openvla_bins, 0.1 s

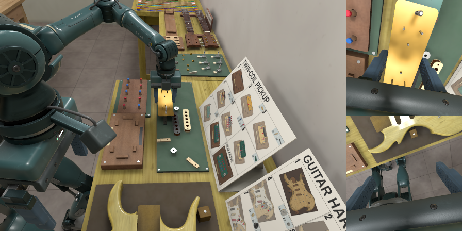R -163 98 334, -5 73 68, -7 68 -73, 110. L -32 -64 880, -5 72 69, 100 -1 9, 58. Base. Camera 1471, 5 -73 -68

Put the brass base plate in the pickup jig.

128 128 128 128 128 128 255 116 137 117 128 129 128 120 128 128 128
